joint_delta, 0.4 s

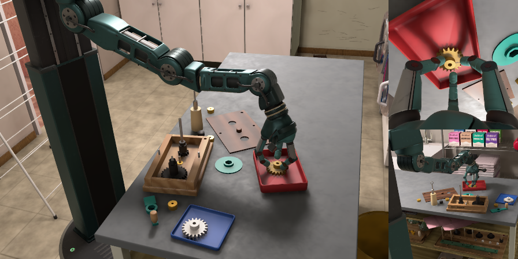R joints -16 61 34 -13 -63 -152, 684 165 32, -9 5 -99, -99 13 9, 35, tips 0 -28 153, 21 12 153, -22 13 152. Torso joints 602. Base. Camera 1213 -666 747, -61 59 -52, 73 68 -7

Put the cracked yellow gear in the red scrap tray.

R500499527504474493499t500501500i500500500m500500500 B500500500
